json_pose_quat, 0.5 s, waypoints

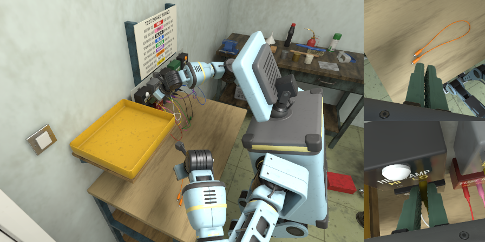R 712 -28 295, 63 2 -78, 3 -100 1, 11. L 350 299 277, 34 -28 -90, -64 -77 0, 4. Base. Camera 143 738 981, 34 -67 -66, -89 -46 1
{"right": {"position": [0.712, -0.028, 0.295], "rotation": [0.003, -0.942, -0.017, -0.335], "gripper": 0.011}, "left": {"position": [0.350, 0.299, 0.277], "rotation": [0.076, 0.915, -0.332, 0.215], "gripper": 0.004}, "base": [0.000, 0.000, 0.000]}

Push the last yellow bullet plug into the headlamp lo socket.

{"right": {"position": [0.723, -0.028, 0.295], "rotation": [0.004, -0.939, -0.017, -0.343], "gripper": 0.000}, "left": {"position": [0.352, 0.299, 0.276], "rotation": [0.076, 0.917, -0.331, 0.212], "gripper": 0.007}}
